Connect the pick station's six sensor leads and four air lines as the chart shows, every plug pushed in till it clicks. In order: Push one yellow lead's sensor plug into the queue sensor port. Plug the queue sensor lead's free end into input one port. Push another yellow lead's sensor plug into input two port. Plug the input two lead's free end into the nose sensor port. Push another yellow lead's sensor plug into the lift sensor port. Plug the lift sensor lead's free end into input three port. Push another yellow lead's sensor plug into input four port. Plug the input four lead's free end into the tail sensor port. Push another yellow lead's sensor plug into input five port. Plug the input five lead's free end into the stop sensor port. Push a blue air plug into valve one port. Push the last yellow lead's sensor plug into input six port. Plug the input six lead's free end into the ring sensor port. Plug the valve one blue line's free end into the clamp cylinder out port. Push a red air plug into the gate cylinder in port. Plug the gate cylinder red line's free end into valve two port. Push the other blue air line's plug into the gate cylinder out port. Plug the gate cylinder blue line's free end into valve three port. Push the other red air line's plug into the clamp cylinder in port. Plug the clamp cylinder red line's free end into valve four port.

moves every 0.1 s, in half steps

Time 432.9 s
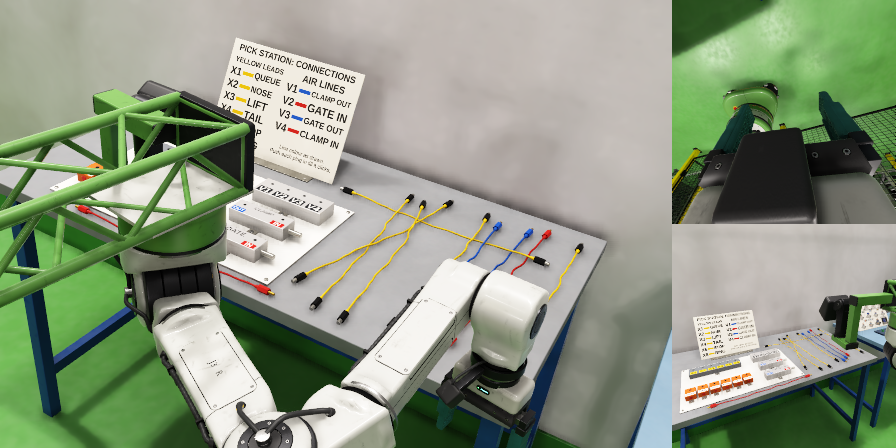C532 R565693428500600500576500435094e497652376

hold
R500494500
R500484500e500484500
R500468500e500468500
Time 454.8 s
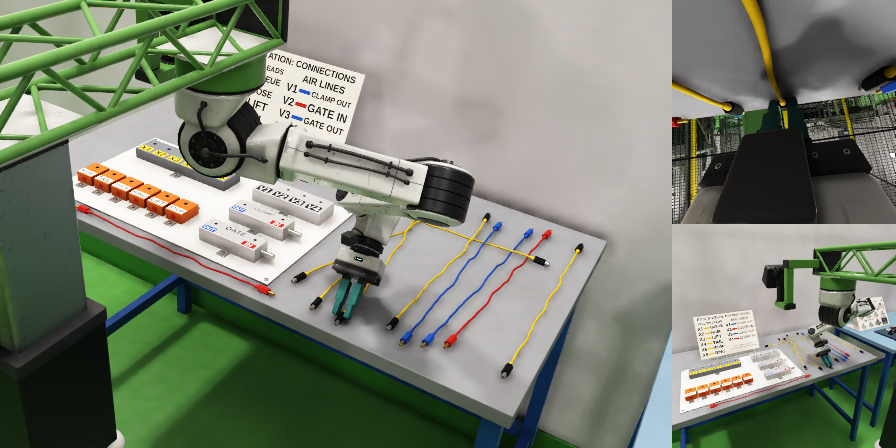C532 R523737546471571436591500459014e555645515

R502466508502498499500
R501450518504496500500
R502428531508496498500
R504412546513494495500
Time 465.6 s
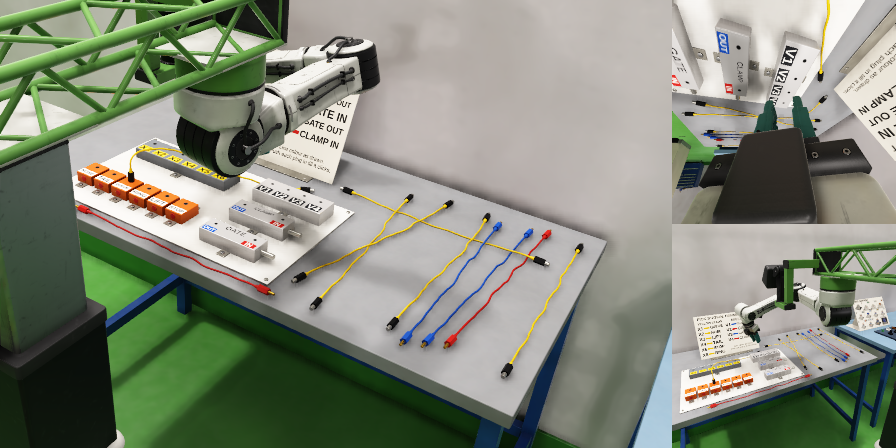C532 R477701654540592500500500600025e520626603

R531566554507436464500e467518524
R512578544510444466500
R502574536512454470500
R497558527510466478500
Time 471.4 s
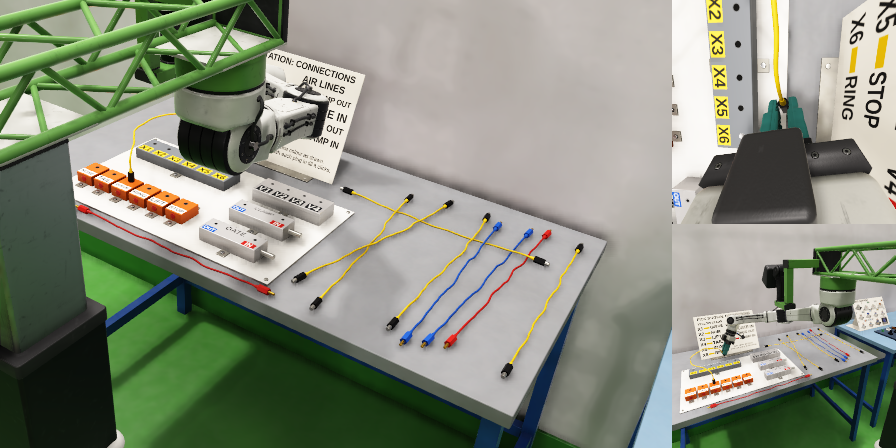C532 R445724705454587518536501593014e496657613

R388486554521522543500e464538502
R381474535517518534500
R377464519513514527500
R376458505512510521500
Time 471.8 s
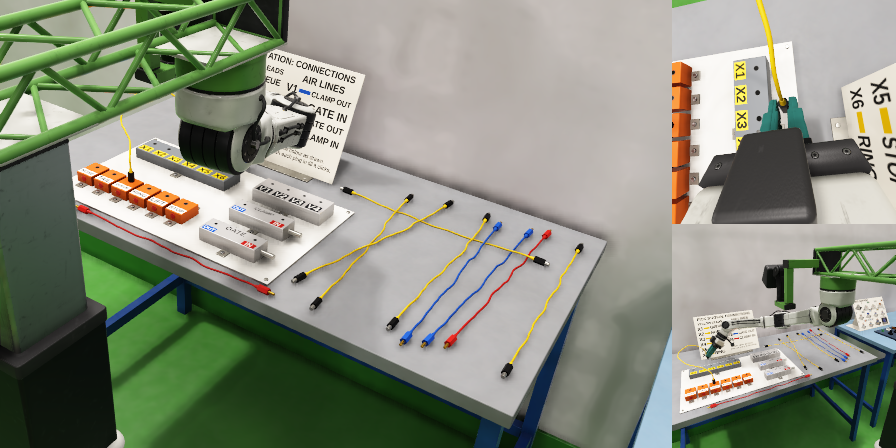C532 R419718711438571533547500588014e490663613

R379460499510506517500e469504507
R397476498508504514500e466504506
R420494498507504512500e468510505
R445516497505504509500e471522498
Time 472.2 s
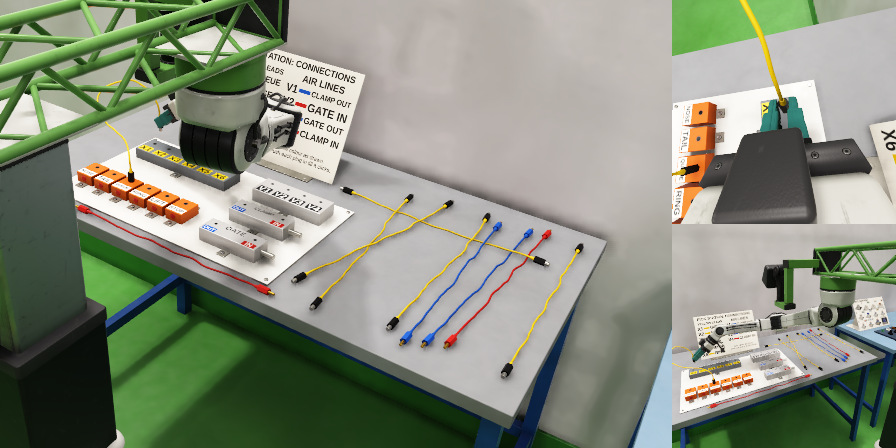C532 R399714711433563539550500586014e483664614

R467528499e475520496
R486534499501502502500e480516498
R496530500
R500518500
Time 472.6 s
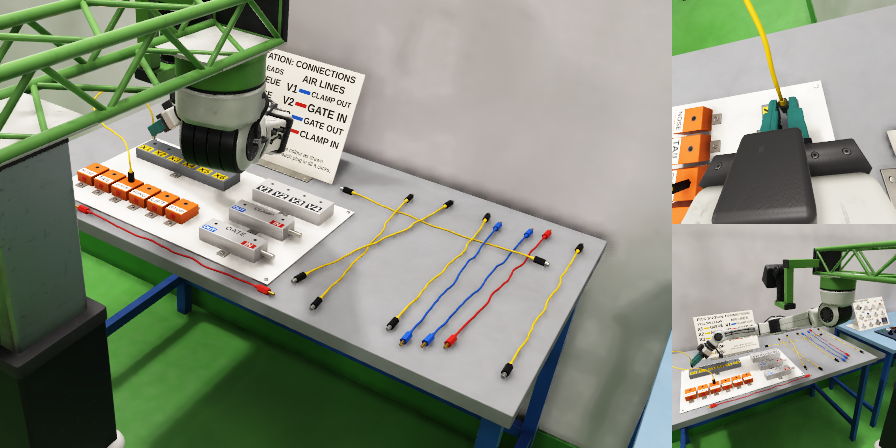C532 R396720711432562540551500586014e478668614

R502510499
hold
hold
hold
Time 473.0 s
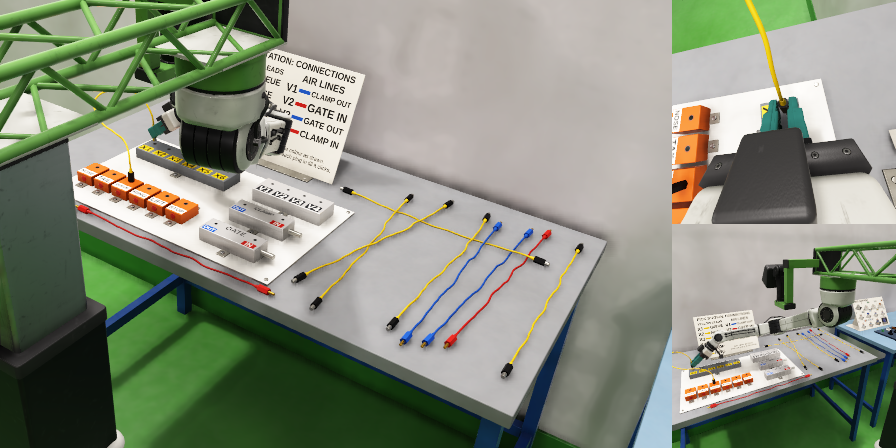C532 R396721711433562540551500586014e478668614

hold
hold
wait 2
R500504500
R503510501501500502500
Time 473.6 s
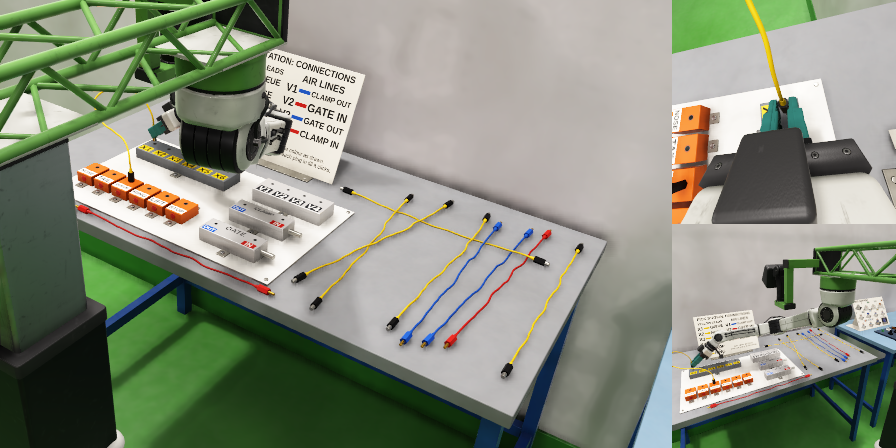C532 R396722711433562540551500586014e477668614

R503510501
R503506501
R500504500
R500506500
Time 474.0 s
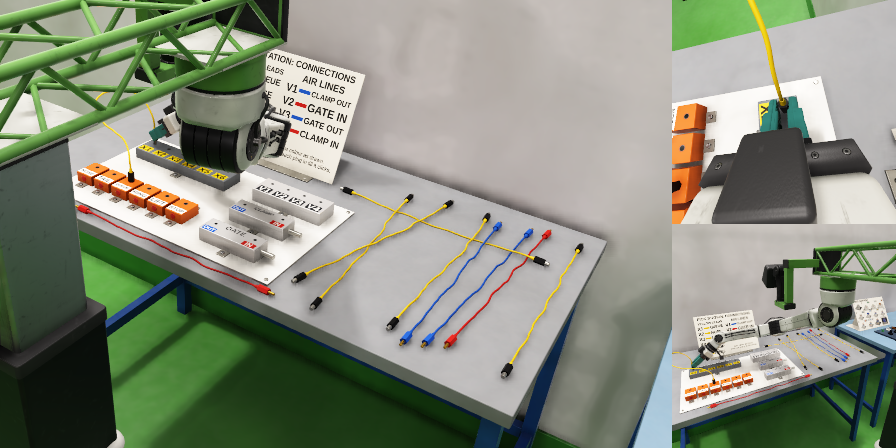C532 R397724711432561540551500586014e477670613

R498508501
R499508498
hold
hold
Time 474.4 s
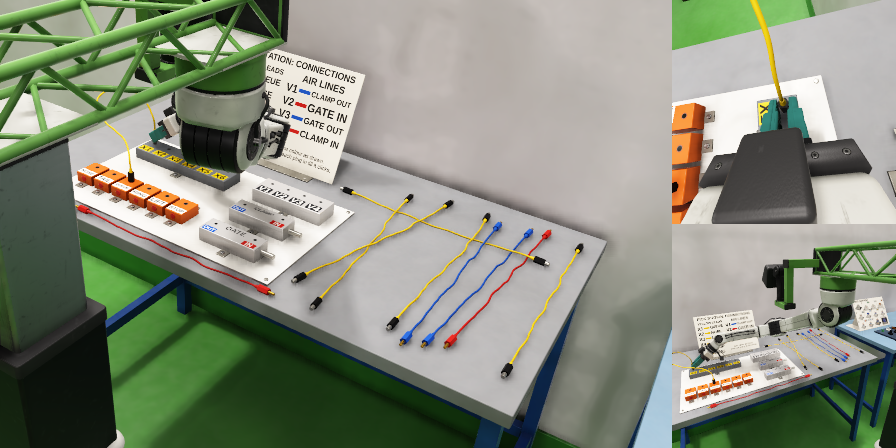C532 R397724711432561541551500586014e477670613

hold
R500510500
R500518500
R499524498
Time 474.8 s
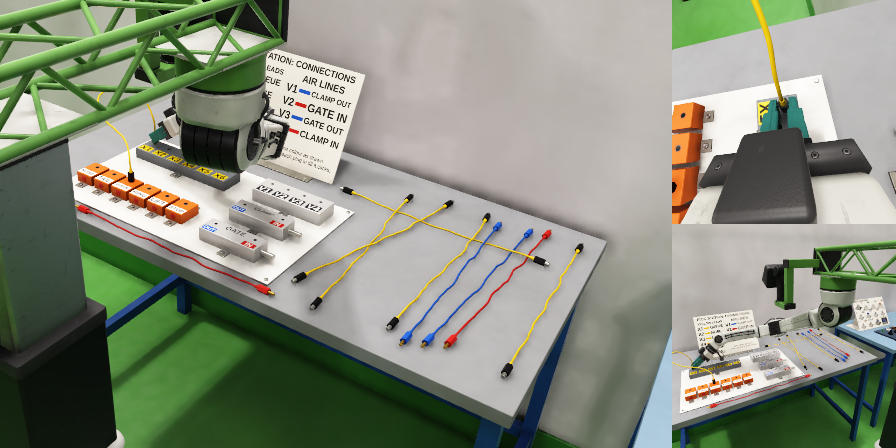C532 R397725711432561541551500586014e476671613

R499526498
R499526498
R499518498
R501510497
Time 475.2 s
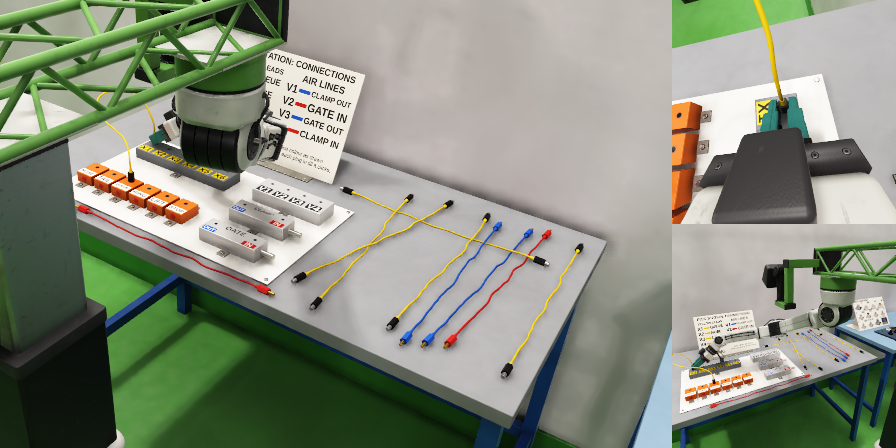C532 R397727711431560541551500586014e475672612

R502504499
R502500499
R501496497
hold
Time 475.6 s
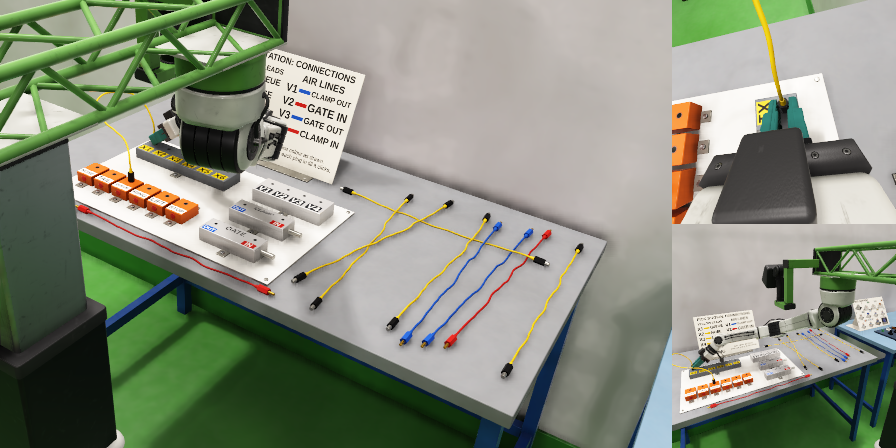C532 R397727711432561541551500586014e475671613

hold
R500498500500500500500
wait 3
R502498499500500500511
hold
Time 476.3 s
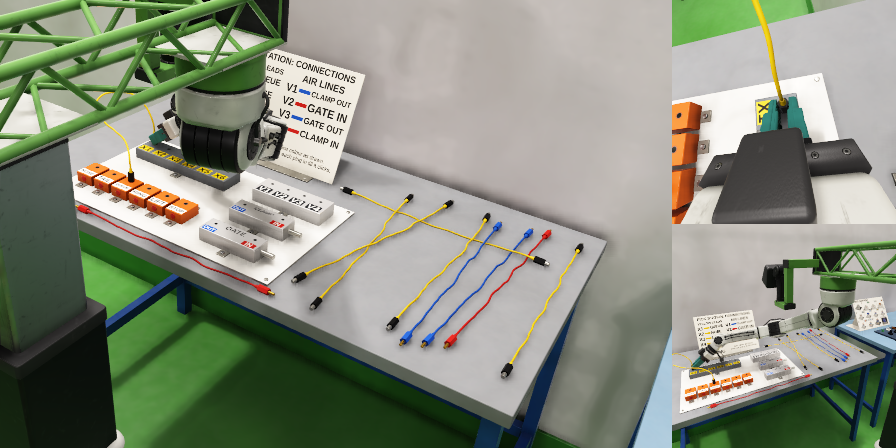C532 R397727711432561541552500586014e475671613

hold
hold
hold
hold
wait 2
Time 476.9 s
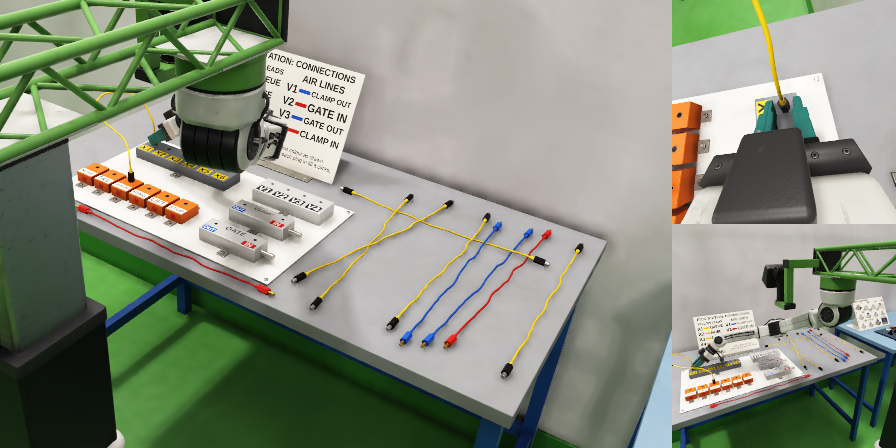C532 R397726711432561541552500586025e475671613

R504494495
R511488491
R524478486
R536468479
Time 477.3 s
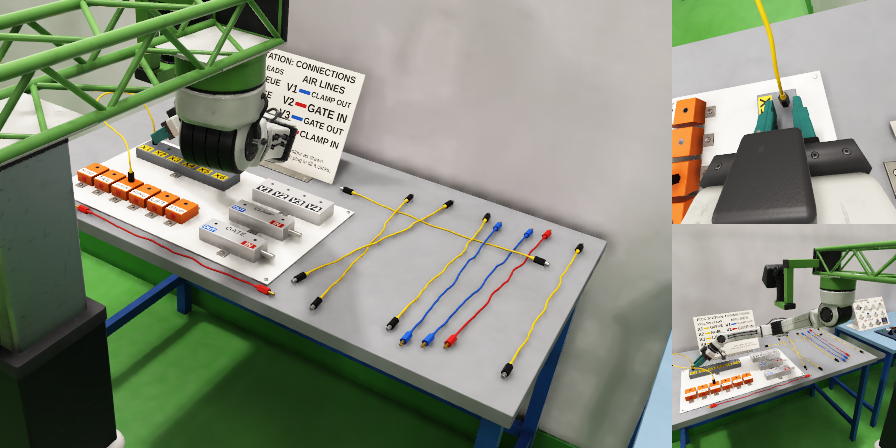C532 R400723709432561541552500586025e480671612

R552452470
R565442460e595494472
R575432454e601488467
R580428451e601482462
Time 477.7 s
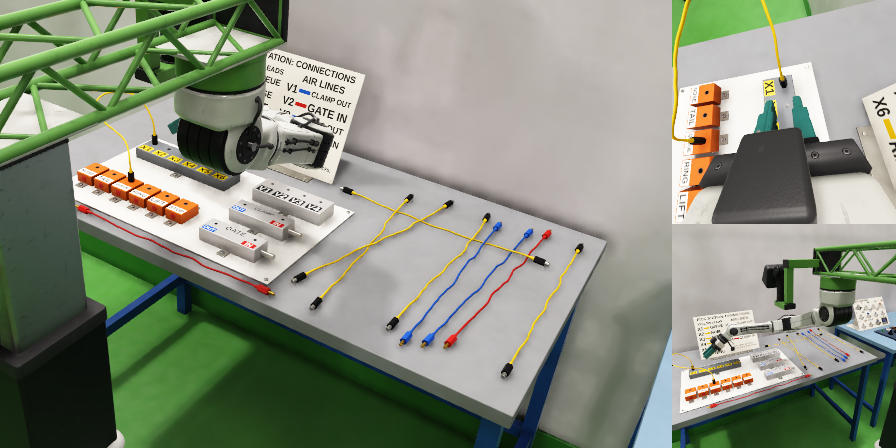C532 R415710700432561541552500585025e500671606

R584430449500496500500e594480459
R589434450500492500500e588476456
R596444451498488501500e582476450
R603456451498482501500e573476450
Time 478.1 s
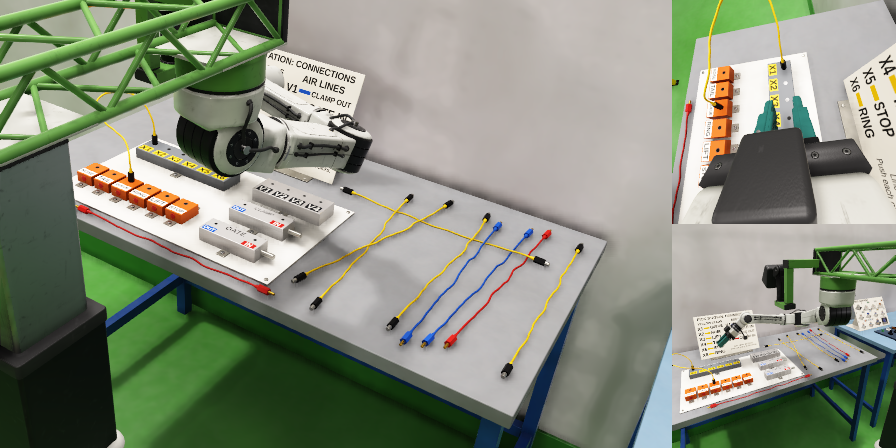C532 R434698690430561537547500588025e519666596

R610470450497476499500
R611480452499472498500
R600486460499472498500
R580490467498476501500e525488479
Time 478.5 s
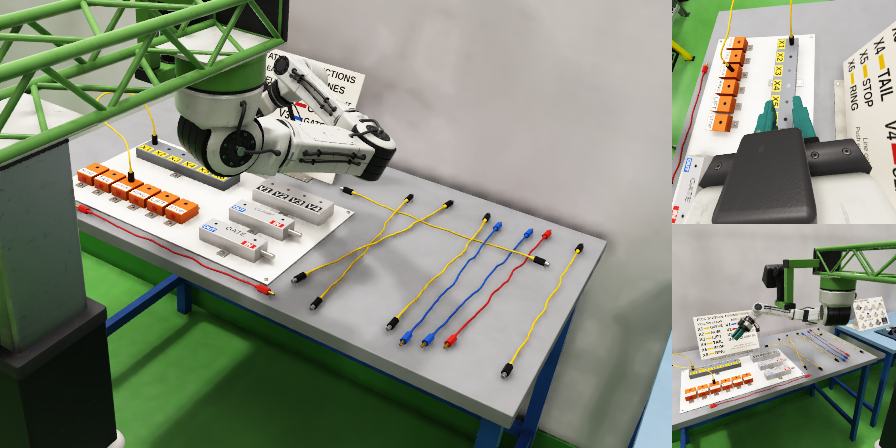C532 R456694681425562524530500595025e530664587

R556492477498484501500
R536494486500490500500
R515498494
hold
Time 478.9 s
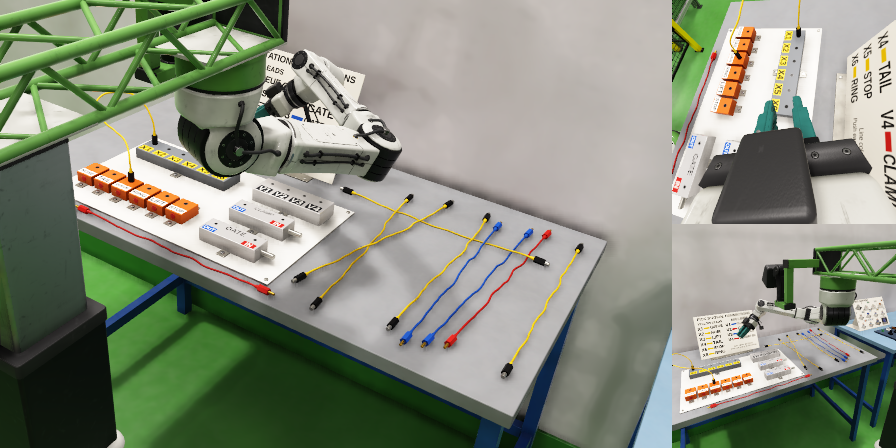C532 R463693678424562519524500597025e532662585

hold
hold
R500494500
R500482500e499482503
R500466500e499464503
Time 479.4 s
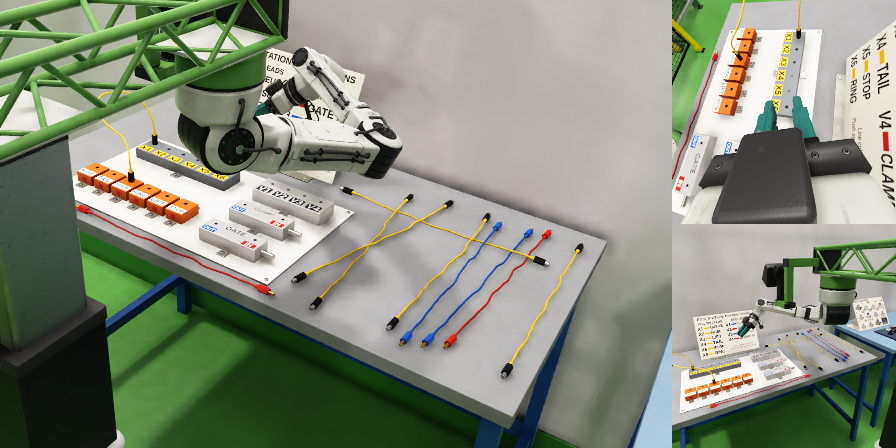C532 R463690678424562519524500597025e532661585

R500452500e501452502
R499450498e501454502
R499452498e500456500
R500452500e498456501
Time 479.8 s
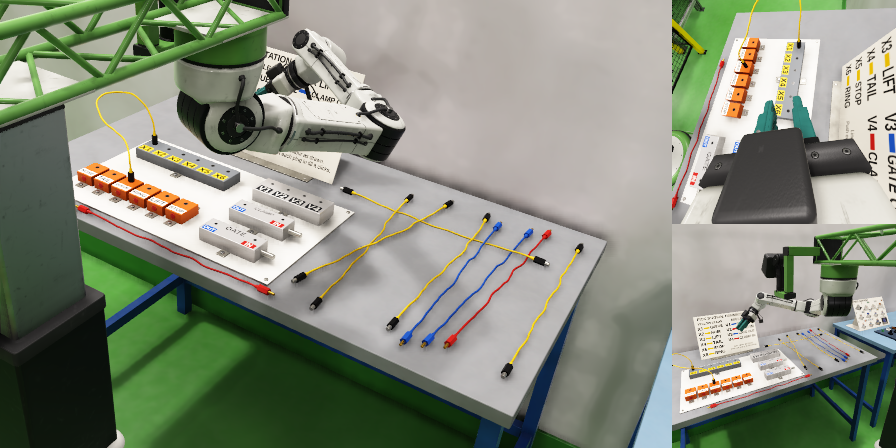C532 R463680678424562519524500597025e533651585

R500458500e498456501
R500472500e498464501
hold
hold
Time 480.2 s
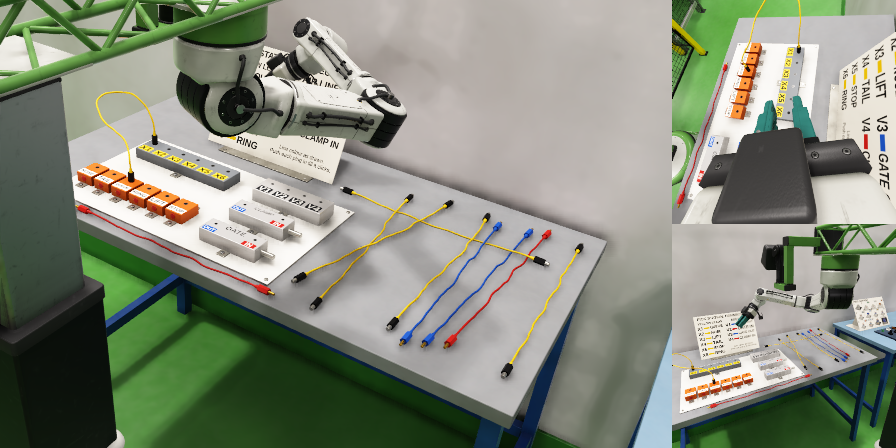C532 R463676678424562519524500597025e532644585

hold
hold
hold
B501501500
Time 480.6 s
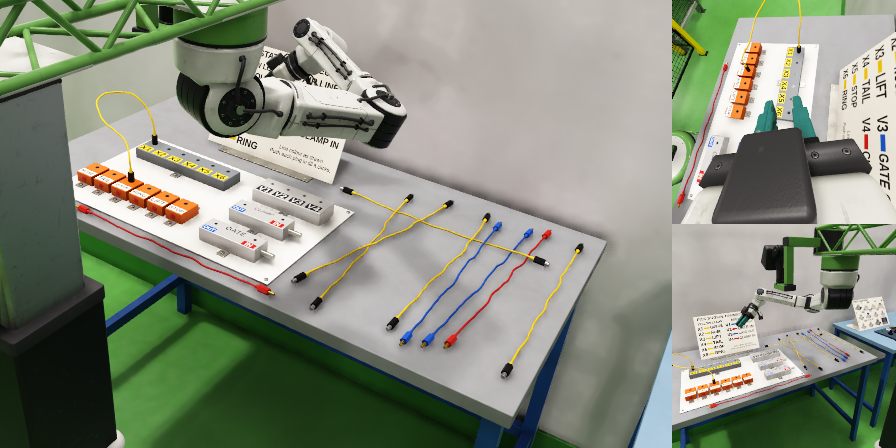C532 R463675678424562519524500597025e532644585

B505506500
B511515500
B518524500
B524531500
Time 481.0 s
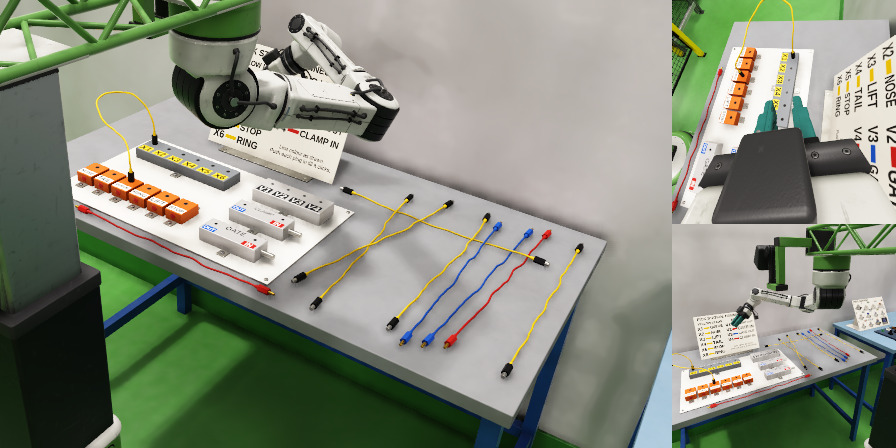C532 R459675688424562519524500597025e529644592

B528536500
B530540500
B531541500
B531540500
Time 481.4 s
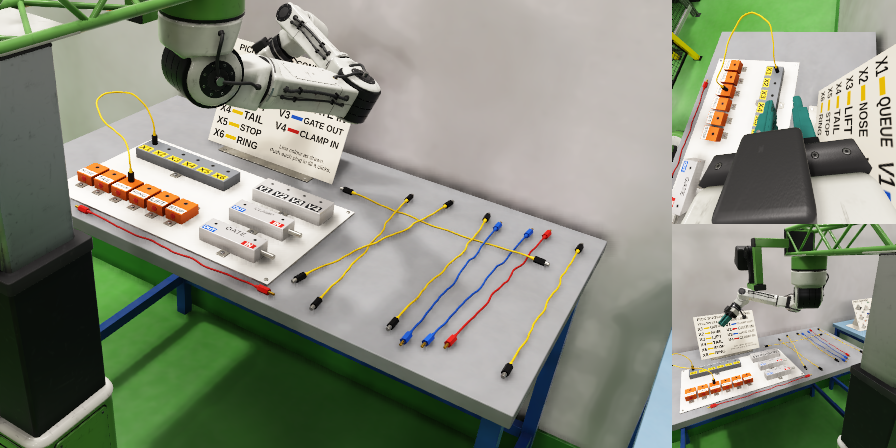C532 R451675708424562519524500597025e521644612

B528536500
B523530499
B517522500
B511514500
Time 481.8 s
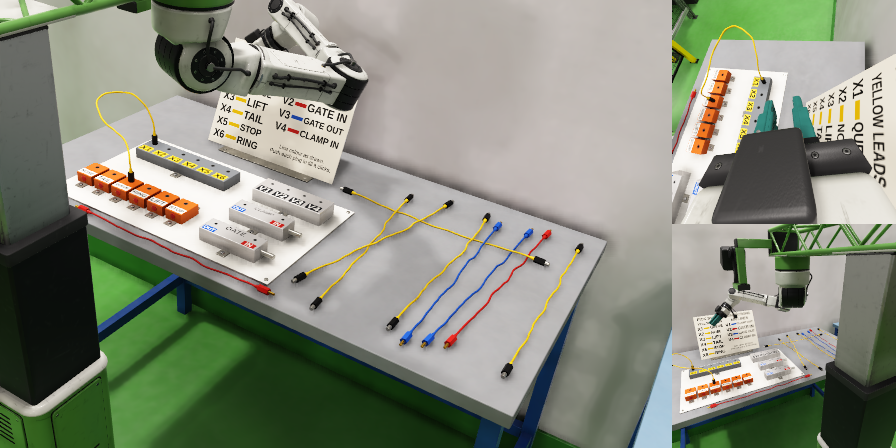C532 R445676722424562519524500597025e515644627

hold
hold
hold
hold
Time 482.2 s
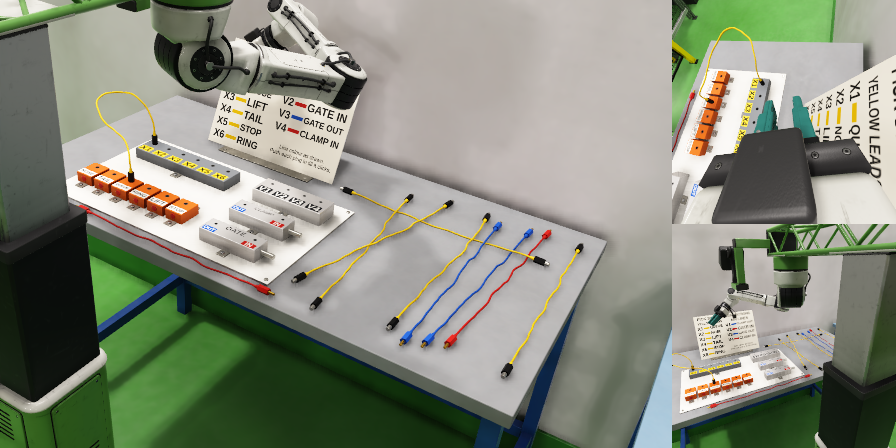C532 R445675722424562519524500597025e515644629

hold
hold
R509500495498498497500
R522504490498496492500
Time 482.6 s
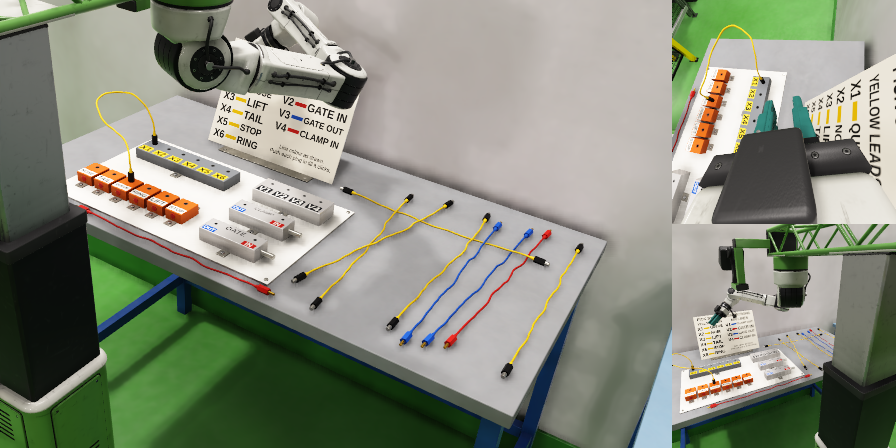C532 R446676722424563518524500597025e515644629

R540506481497492488500
R557510471498488480500
R581514460495482471500e524460486
R596518451493478465500e528452484
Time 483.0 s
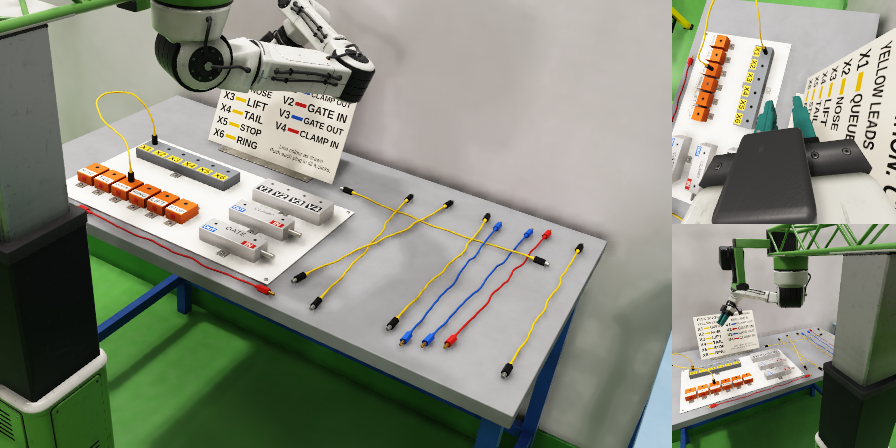C532 R461678715435576509513500599025e519639626

R609520448496476461500e529452478
R611524444497474460500e528462472
R613528443499474459500e527466468
R614532445501476458500e529468462
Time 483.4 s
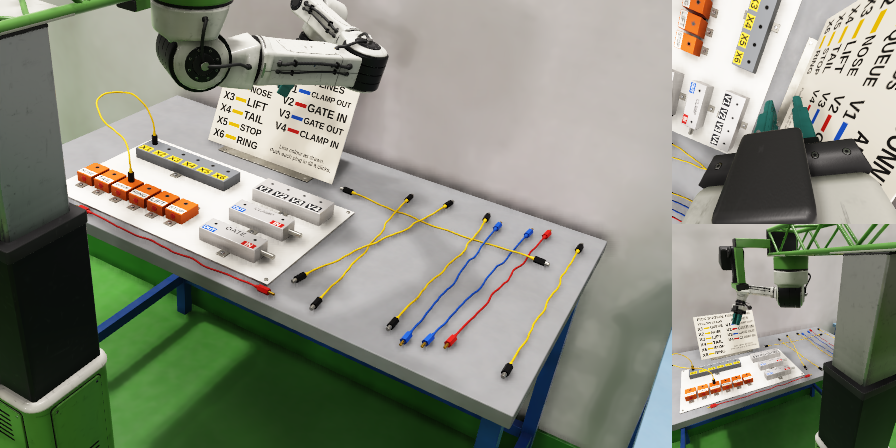C532 R484684703459591499495499600025e525631621

R612532446504476459500e529476458
R611534444504476459500e528480453
R611536444505476460500e527488447
R610536447507476461500e527488440
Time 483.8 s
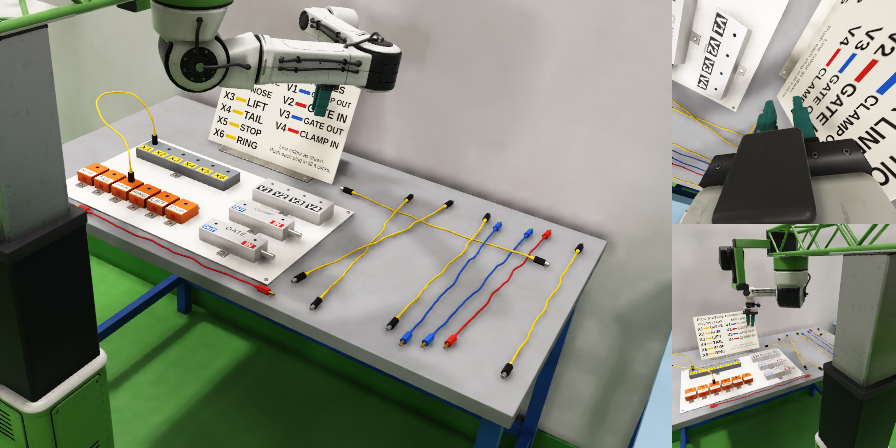C532 R508692692488599497478500597025e531627610

R610536447510476462500
R609536445512476461500
R609536445515476461500
R609536445516476463500e519506414
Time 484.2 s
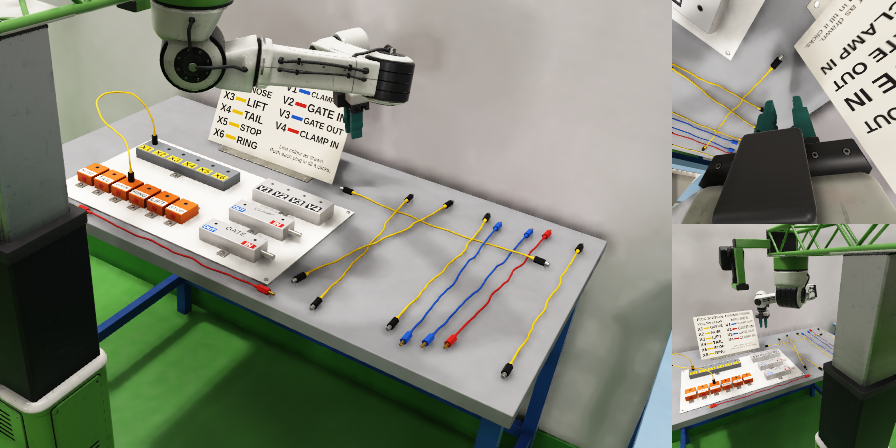C532 R532700680516599507461500592025e536627595

R610540447516476463500e514510413
R609540448518476464500e508520407
R606544447519476466500e501532400
R606546447522478466500e494542402
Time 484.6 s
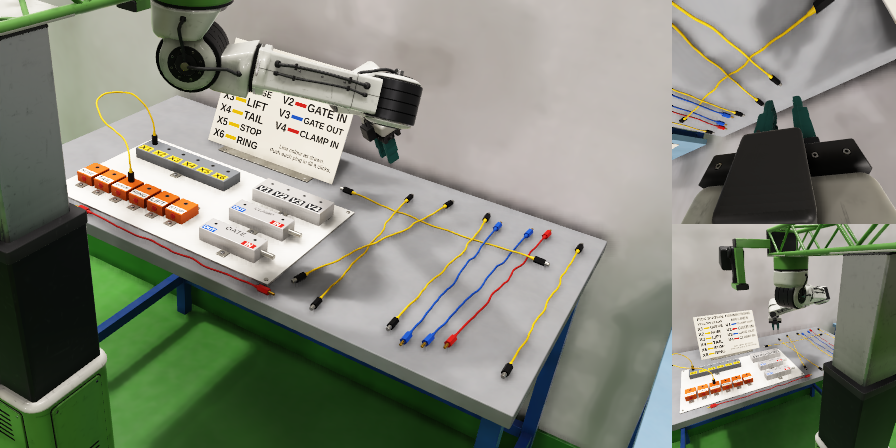C532 R555709669537590524445501583025e538631575

R605548450524478470500e486552404
R600548453523478472500
R587542458521482476500
R571534468518486480500
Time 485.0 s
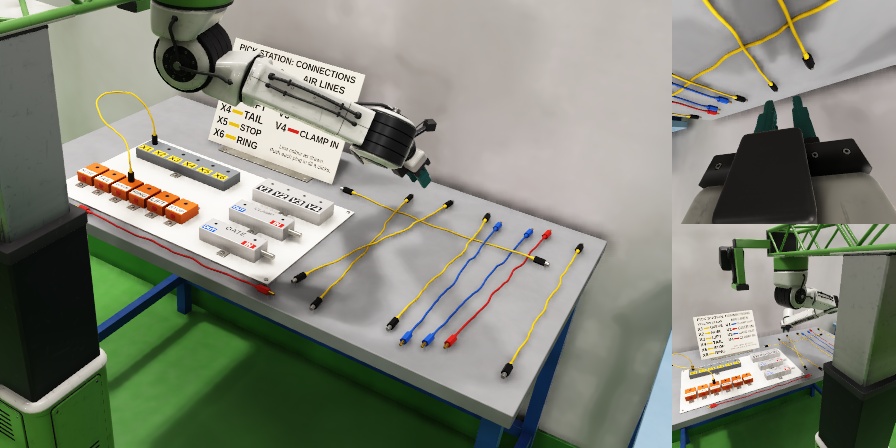C532 R575718660548576543433500575025e534642557

R551526477513490486500
R534520487508492490500
R518510494
R507504500
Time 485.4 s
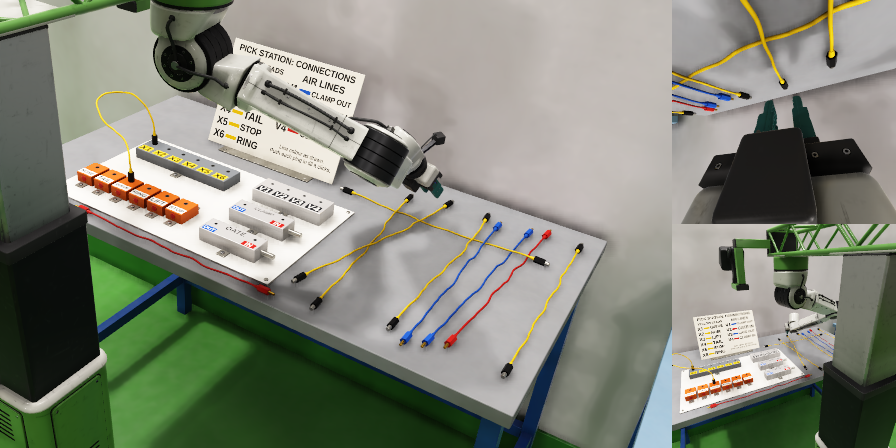C532 R581721657550571549430501571025e531648552

hold
hold
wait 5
R498500501
hold
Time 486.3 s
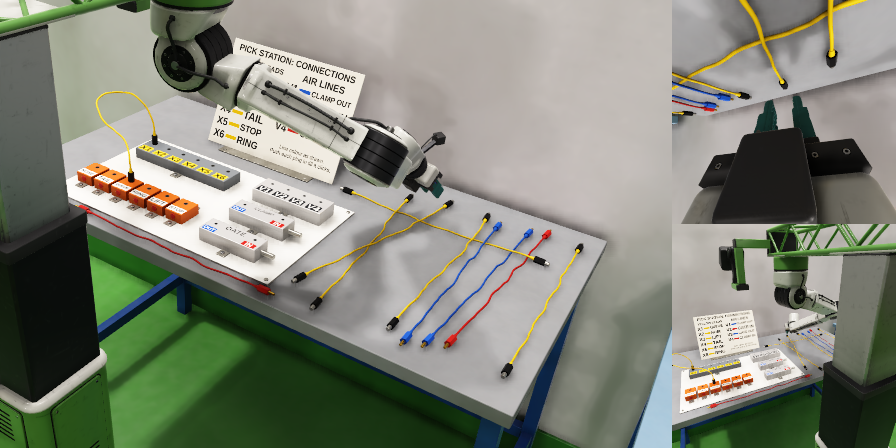C532 R581722658550571549430500571025e531648553

R498498501
hold
hold
R506506506
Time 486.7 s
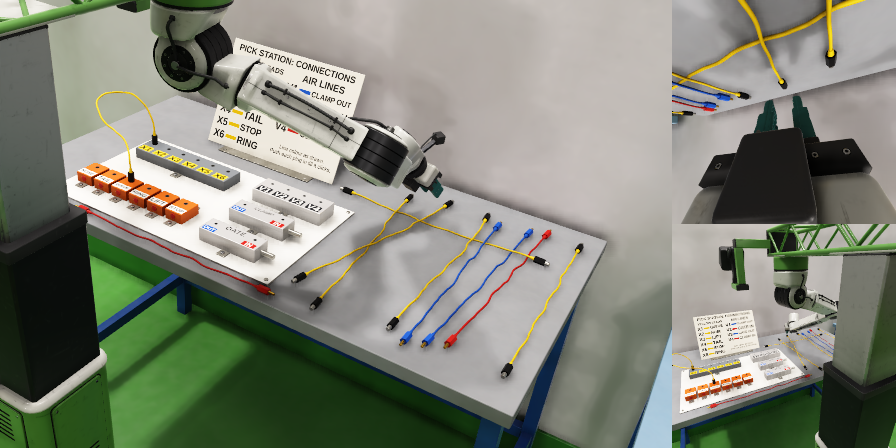C532 R581721658550571549430500571025e531648553

R515512514500498500500
R530524527500494500500
R541534534500492500500
R545540541500490500500
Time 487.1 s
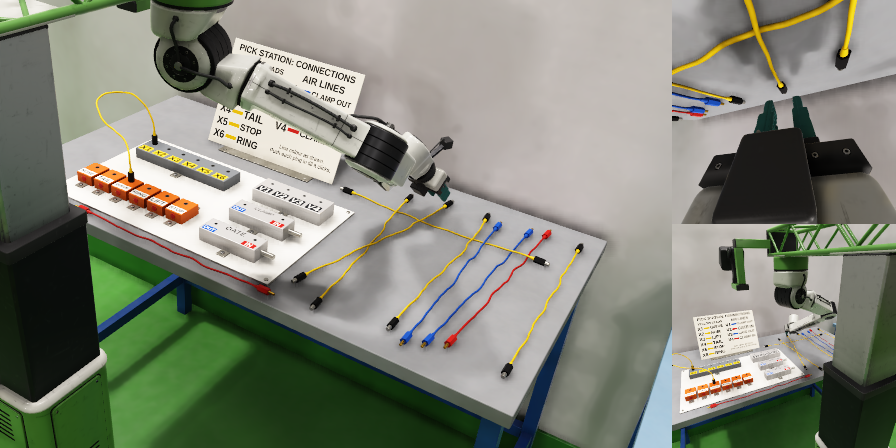C532 R588728664548571551427500568025e532650560

R542542540502490499500
R532540530502494499500
R520534518500496500500
R511520510
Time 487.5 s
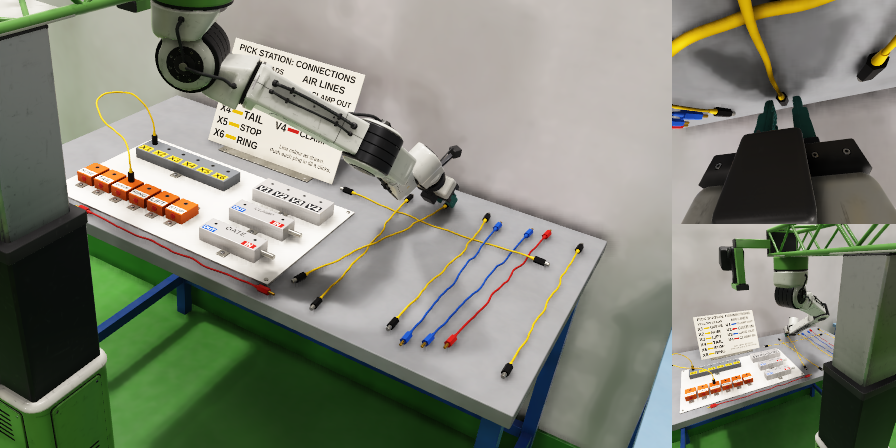C532 R594735670546571554424500565025e531654572

R504512502
R500506500
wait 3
R500500500500500500474
hold
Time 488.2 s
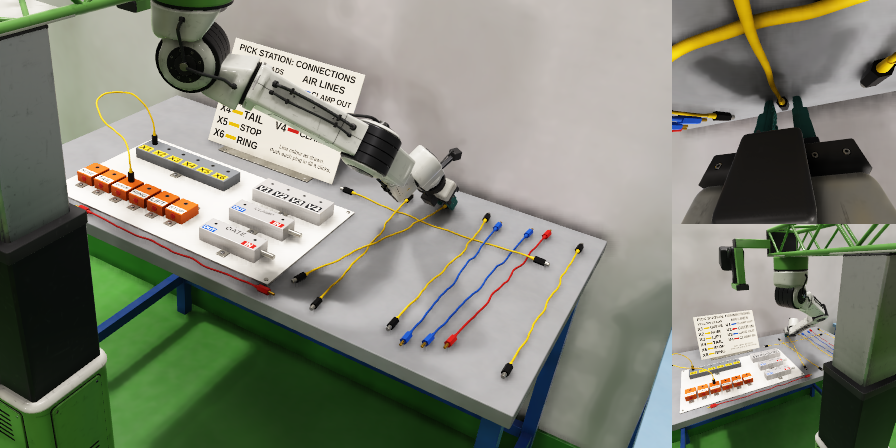C532 R594737670546571554424500565025e530655573

hold
hold
hold
hold
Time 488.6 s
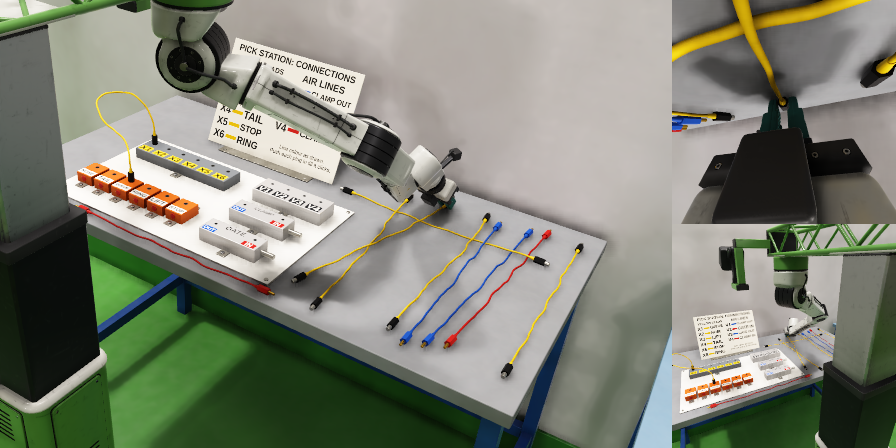C532 R594737670546571554424500565014e530655573

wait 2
R499490498
R498480497
R494464497
R488448500499502503500
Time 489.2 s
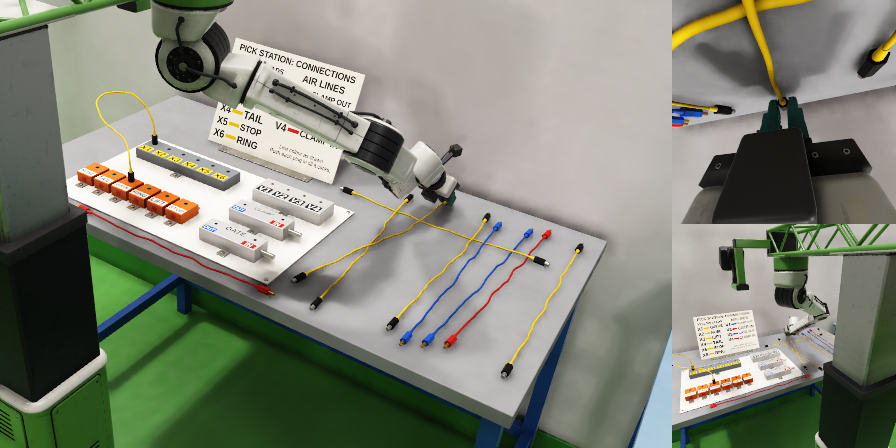C532 R594733670546571554424500565014e532652571

R481424507496506505500
R470406513494508506500
R460394523491510508500e527400510
R454388532490512511500
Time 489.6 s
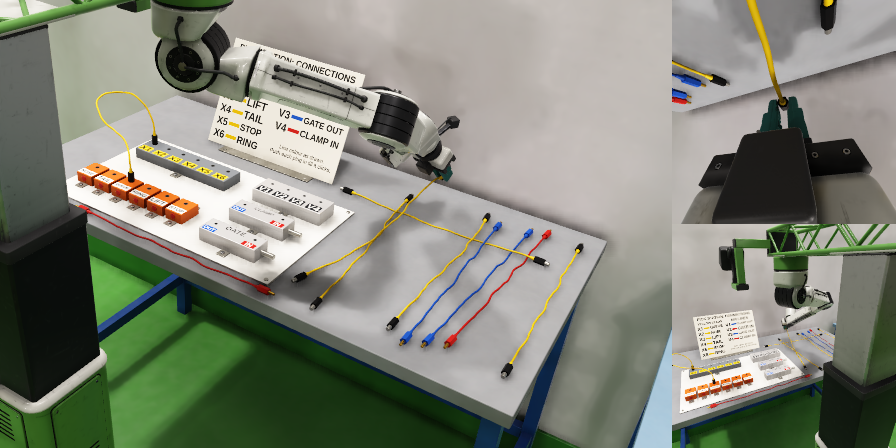C532 R588714672546574549428500569014e537635570

R448384537488514512500
R446382538486516513500
R444380539487516514500
R444380542487516514500
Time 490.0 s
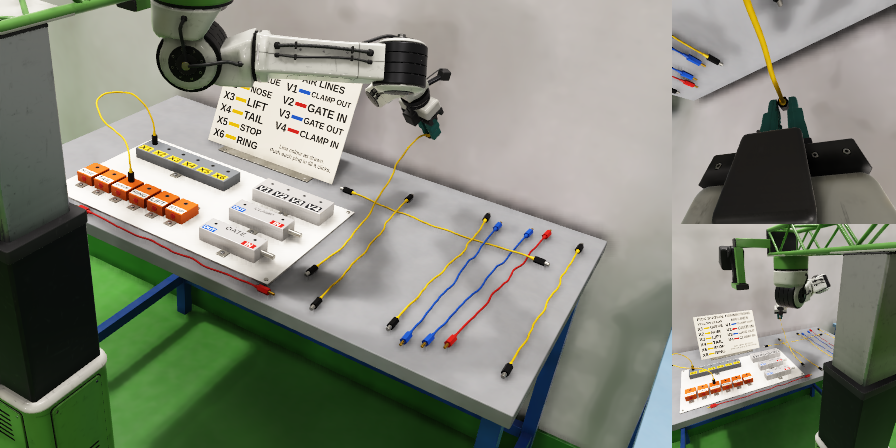C532 R577690680544582537436500576014e539612578

R445380541489516513500
R445380541490516515500
R444380539490516515500e472412556
R445378541490516515500e467416559
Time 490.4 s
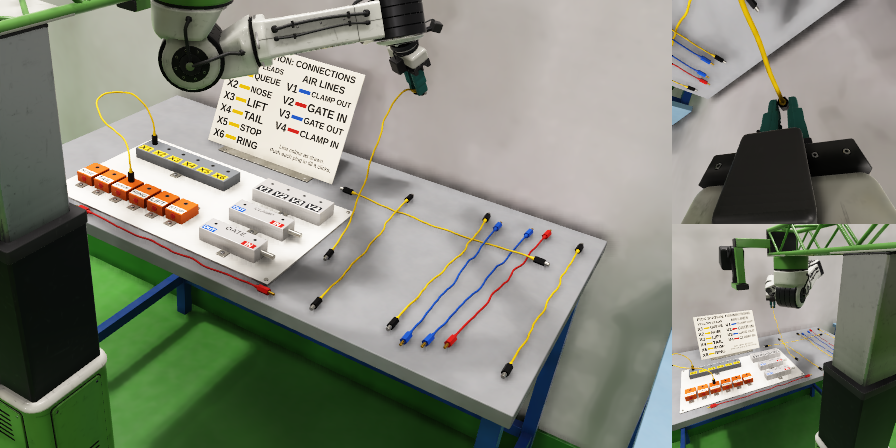C532 R566665688539588526445499583014e536593589

R444378542490516515500e472448556
R443384541491516517500e477472555
R439408534491516519500e482496557
R432432530490514522500e480498558
